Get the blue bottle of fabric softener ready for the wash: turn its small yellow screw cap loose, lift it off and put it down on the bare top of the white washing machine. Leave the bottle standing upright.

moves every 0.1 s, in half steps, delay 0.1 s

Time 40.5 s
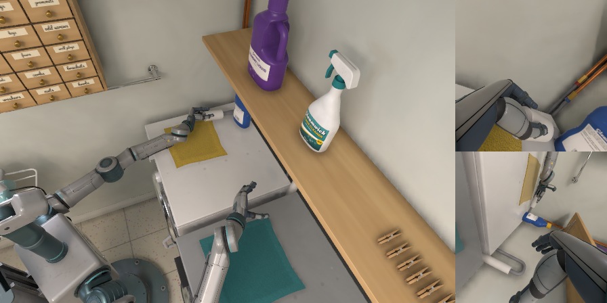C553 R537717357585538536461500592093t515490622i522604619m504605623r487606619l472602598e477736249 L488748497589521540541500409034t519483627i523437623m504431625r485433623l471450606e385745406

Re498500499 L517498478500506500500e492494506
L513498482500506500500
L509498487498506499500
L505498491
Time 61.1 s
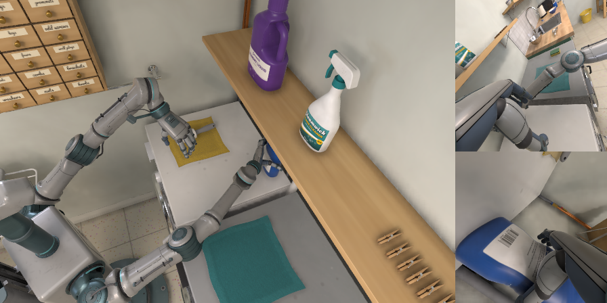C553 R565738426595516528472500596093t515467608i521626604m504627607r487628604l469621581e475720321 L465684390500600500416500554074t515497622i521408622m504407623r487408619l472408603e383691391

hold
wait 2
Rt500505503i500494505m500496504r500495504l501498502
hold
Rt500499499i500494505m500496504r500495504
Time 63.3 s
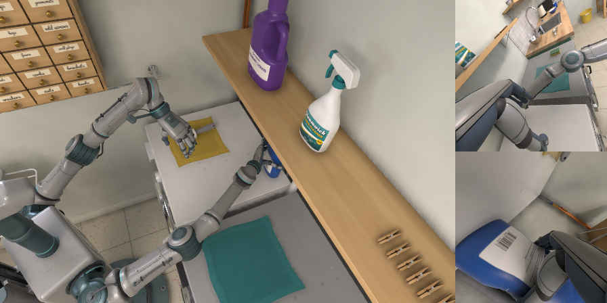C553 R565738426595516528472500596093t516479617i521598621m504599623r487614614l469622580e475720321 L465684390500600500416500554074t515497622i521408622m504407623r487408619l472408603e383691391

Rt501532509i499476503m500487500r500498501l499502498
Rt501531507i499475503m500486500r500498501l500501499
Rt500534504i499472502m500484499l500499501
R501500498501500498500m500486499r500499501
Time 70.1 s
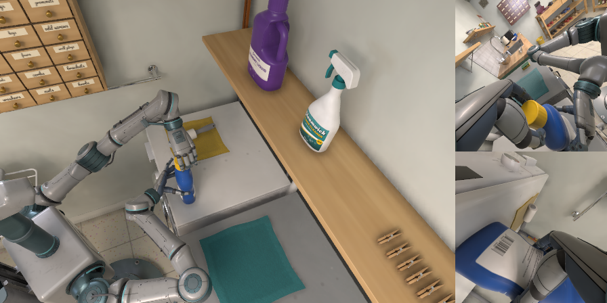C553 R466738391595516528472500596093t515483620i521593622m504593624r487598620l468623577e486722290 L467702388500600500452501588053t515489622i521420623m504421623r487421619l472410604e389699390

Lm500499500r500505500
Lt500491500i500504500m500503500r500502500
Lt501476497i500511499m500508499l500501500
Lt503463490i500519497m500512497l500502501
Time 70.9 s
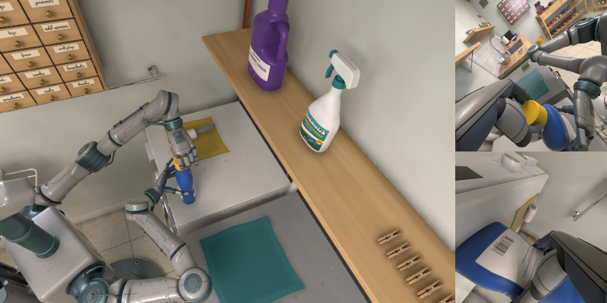C553 R466738391595516528472501596093t515483620i521593622m504593624r487598620l468623577e486722290 L467702388500600500452500588042t515480622i521424623m504423623r487427619l472408603e389699390

Ll500501500
hold
Lt504465486i498526494l500501500
hold
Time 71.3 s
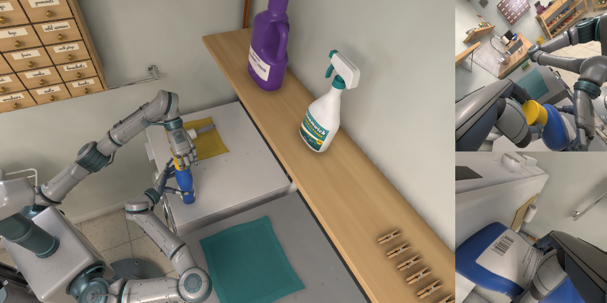C553 R466738391595516528472501596093t515483620i521593622m504593624r487598620l468623577e486722290 L467702388500600500452500588041t515480622i522424623m504423623r487431619l472409604e389699390

Lt503468488i498524495m501515497
Lt502477493i499519497m501512498l500497499
Lm501512497l500496499
L502500501500492500500l500496499
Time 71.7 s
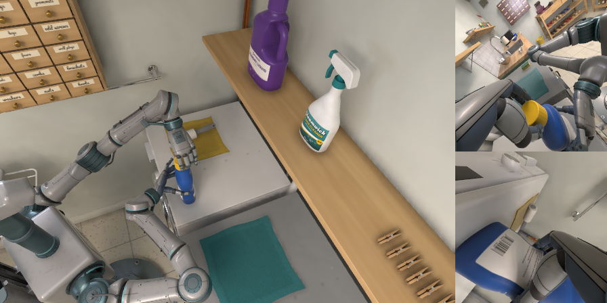C553 R466738391595516528472501596093t515483620i521593622m504593624r487598620l468623577e486722290 L467702388500600500452500588042t515480622i522424623m504424623r487431619l472410604e389699390

L502500501500480500500t502475493l500499500
L499500502500470500500t503473491i498519496
L497500500500464500500t505469489i498521495m500513496l501502501
L499498502500460500500t509465487i498523495m500515496
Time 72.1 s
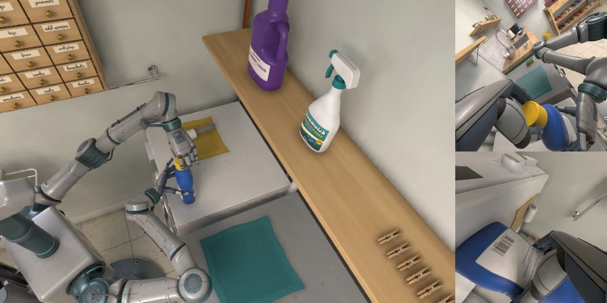C553 R466738391595516528471501596093t515483620i521593622m504593624r487598620l468623577e486722289 L467702388500600500442500581042t512481622i522425623m505423623r487431619l472407603e386701396

L500498503500458500500t512463486i498523495m500516496l500502501
L500498503500462500500t516463486r500506499l500502501
L500498503498470499500t519463485m499517495r501508498l500502501
L500498503500474500500t522462485r501507498l500502501
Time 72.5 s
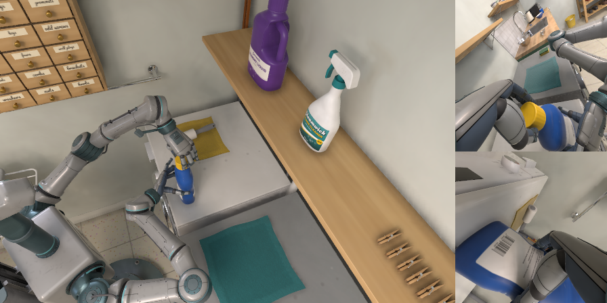C553 R466738391594516530470501595093t514484620i521593622m505593624r487598620l468623577e486722289 L467702388500600500421500561040t504481621i523428623m505423623r487431620l472409604e378702404

Ri499478501m499487500r501492501 L500498503500476500500t523462484r500504499l500502501
R500498500500500500500 L500500500498506499500
Lt519462484i496523494l500502501
Li497525494m500515496r500499500l500502501
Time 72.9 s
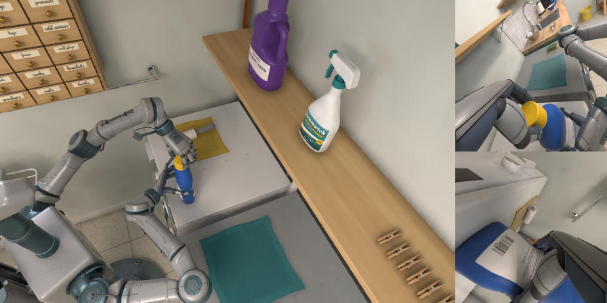C553 R466738391594516531469501595093t516483620i521593622m504593624r488597620l468623577e486722288 L466702388500600500418501557041t514481622i523425623m504424623r487434619l472412605e377702405

Lt508463485m501514496l500502501
Lt500464486m501511497l500502501
L500502500502494501500t497464486r500501500l501502501
L501502498502482501500t496464486r500502500l501502501
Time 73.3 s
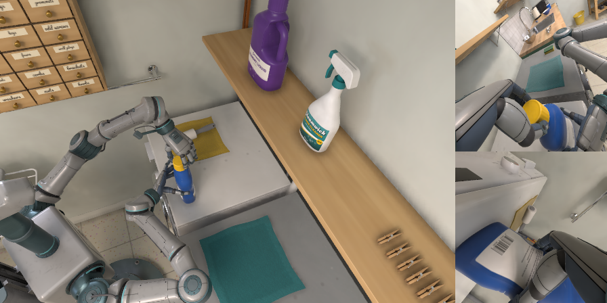C553 R466738391594516530469501595093t517483620i521593622m503593624r487597620l468623577e486722288 L467702388501600499419501559040t526480621i520425623m503427623r487433619l472414605e377701405

L501502498502472501500
L501502498500466500500t497464486m502511497r500498500l500502501e482496511
Rt497532503m501488500 L501502498500464500500
L501500498499462502500
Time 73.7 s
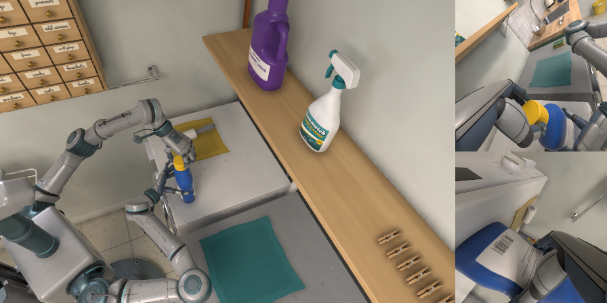C553 R466738391594516530469501595093t517483620i521593622m503593624r487597620l468623577e486722289 L467702388500600500410500543041t521481621i520425623m502426623r487434619l472417606e374700406

L501500498499460502500t500464486m502513496r500503499l500502500
L501500498500454500500e482480500
L501500498500446500500
L501500498500438500500t503466487i499524494l500512501
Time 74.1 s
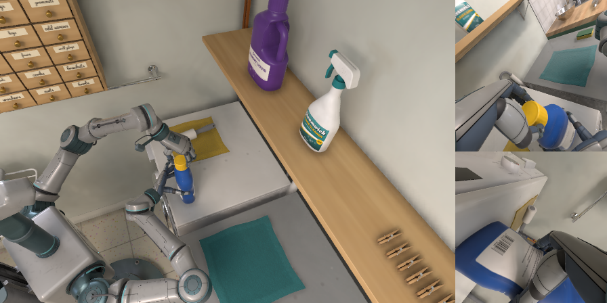C553 R466738391594516530469501595093t516483620i521593622m504593624r487597620l468623577e486722289 L467702388500600500401500513041t516481622i521425623m503424623r487435618l472419606e370697407

L501500498502430501500e490456475
L504500498500420500500t503464486i499525494m501515496l500508501
L504500498500414500500l500501501
L501500498499412502500e519448429
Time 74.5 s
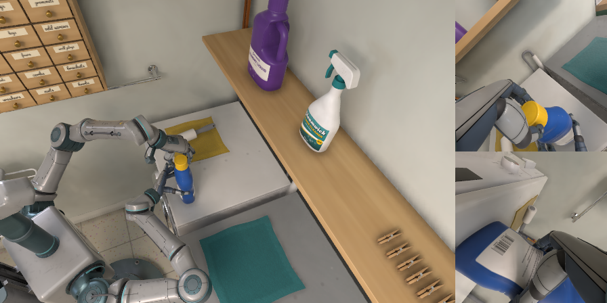C553 R466738391594516530469501595093t516483620i521593622m504593624r487597620l468623577e486722289 L468702388500600500408500461041t516481622i521425623m503424623r487435618l472430607e367687402

L503500500499412502500
L504500501500410500500e544468411
L503500500502418501500t504464486l501498500
L501500498500430503500
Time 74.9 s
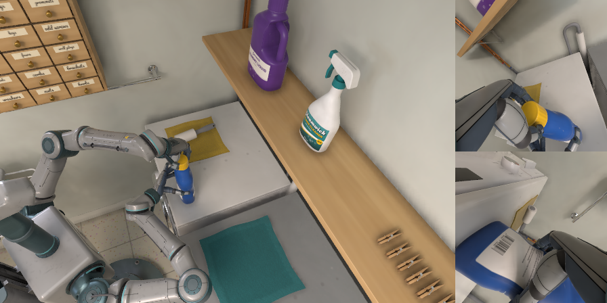C553 R466738391594516530469501595093t516483620i521593622m504593624r488597620l468623577e486722289 L468702388500600499452499412041t515481622i521425623m503424623r487435618l472429608e373677385

L501500498500452500500
L501500498500476500500
L498500499t504465487i499524495r501500500l500499500
Lt504466487
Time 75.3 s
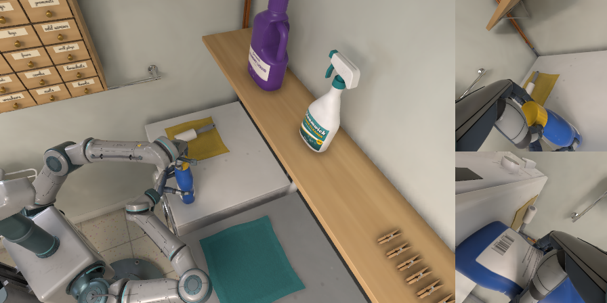C553 R466738391594516530469501595093t516483620i521593622m504593624r488597620l468623577e486722289 L468702388500600500489500401041t515481622i521425623m503424623r487435618l473428608e380677372

Lt504464486i499525494m502515495r500501500
Lt503470489i498522495m502513496
Lt502476493i498518497m501511497r500500501
Rt496532503i499479501 L500502497r500498501
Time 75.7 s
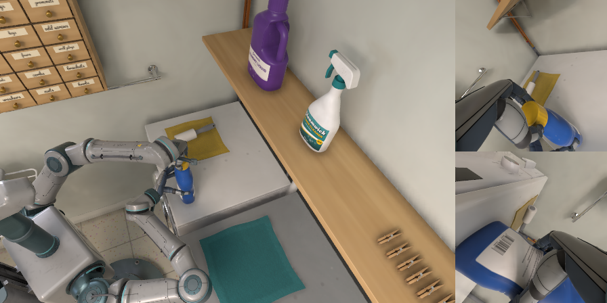C553 R466738391594516530470501595093t516483620i521593622m504593624r488597620l468623577e486722289 L468702388500600500488500401042t515481622i521425623m504424623r487435618l473427608e380677372

Lt503475493r500497501
Lt503471491i499520496m501512497r500497500
Lt504467488i499522495m501513496
Lt504463486i499525494m501515496r500501500
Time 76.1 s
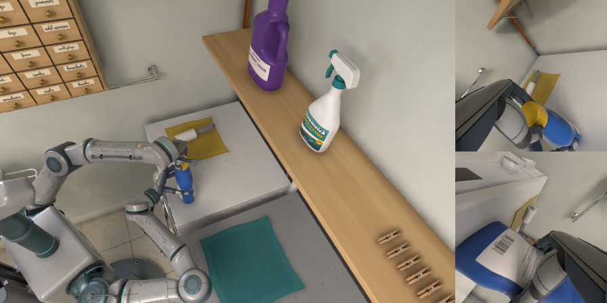C553 R466738391594516530470501595093t516483620i521593622m504593624r488597620l468623578e486722289 L468702388500600500488500401042t515481622i521425623m504424623r488432619l473427608e380677372

Lt503468489i499521495m501512496r500504499
Lt501486497i499509499m501505499r500501500
L501502498500502500500t500501500i500499500m500499500r500498500l500499500
L501500498500504500500t500503500i500497500m500497500r500494500l500497500
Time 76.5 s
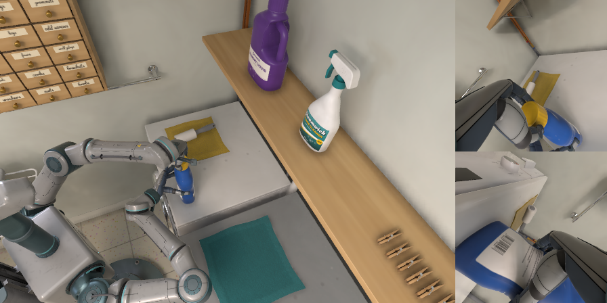C553 R466738391594516530470501595093t516483620i521593622m504593624r487597620l468623578e486722289 L468702388500600500488500401042t515482622i522425623m504424623r488434619l473427608e380677372

L501500498500504500500t500505500i500496500m500496500r500493500l500495499
L501500498500504500500t500512500i499489500m500488500r500485501l501491498
L500500500500506500500t500509500i499488499m500488499r500484501l500491498
L499500502500518500500t500504500i499494500m500493500r500488500l499492498e486500528
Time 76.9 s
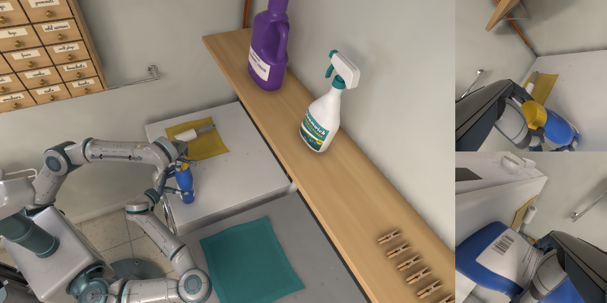C553 R466738391594516530470501595093t516483620i521593622m504593624r488597620l468623577e486722289 L468702388500600500485500401056t515488622i522418623m504417623r488424619l473421607e380677373

L499500502500536500500i500500499m501500500l499494498
L499500502500558500500i500502500m500503500
L497498500500578500500e453516587
L496498499500588500500m500501500
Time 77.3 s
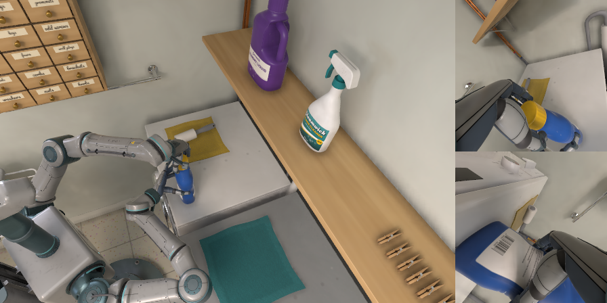C553 R466738391594516530470501595093t516483620i521593622m504593624r488597620l468623577e486722289 L468702388499600500459500409065t515492622i521413623m504412623r487412619l472412605e374677382

L497500500498592499500e469548587
L498500499498592499500
L499500502500590500500e494560561
L497500500500592500500
